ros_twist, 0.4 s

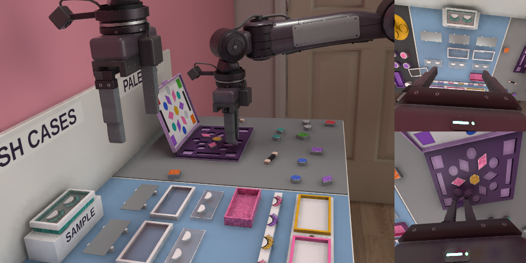R 417 -169 41, 0 0 -100, -9 -100 0, 18. L 470 202 208, 0 0 -100, 0 -100 0, 110. Base. Camera 212 715 391, 29 -89 -35, -96 -29 -7

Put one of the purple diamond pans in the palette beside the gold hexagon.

right_twist: {linear: {x: 0.032, y: -0.050, z: -0.010}, angular: {x: 0.01, y: 0.01, z: 0.25}}
right_gripper: {position: 0.012}
left_twist: {linear: {x: 0.000, y: -0.001, z: 0.000}, angular: {x: 0.00, y: 0.00, z: 0.00}}
left_gripper: {position: 0.110}
cmd_vel: {linear: {x: 0.000, y: 0.000}, angular: {z: 0.000}}
